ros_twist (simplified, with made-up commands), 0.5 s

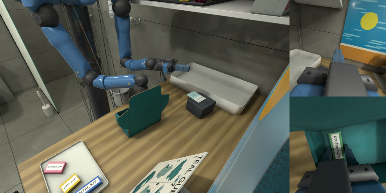R 522 60 20, 26 -2 -96, -7 -100 0, 43. L 597 269 292, 94 30 13, 30 -95 0, 0. Base. Camera 1010 -358 668, -61 50 -62, 63 77 0

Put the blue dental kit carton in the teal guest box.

right_twist: {linear: {x: -0.041, y: -0.029, z: 0.128}, angular: {x: 0.00, y: 0.00, z: -0.06}}
right_gripper: {position: 0.043}
left_twist: {linear: {x: 0.000, y: 0.000, z: 0.000}, angular: {x: 0.00, y: 0.00, z: 0.00}}
left_gripper: {position: 0.004}
cmd_vel: {linear: {x: 0.000, y: 0.000}, angular: {z: 0.000}}
